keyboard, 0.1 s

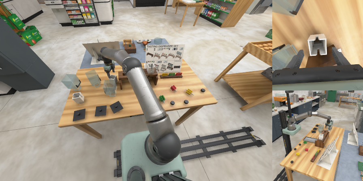R -235 601 651, 0 100 0, 27 0 96, 79. Base. Camera 741, 0 80 60, 100 0 0

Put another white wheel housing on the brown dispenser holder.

> f10
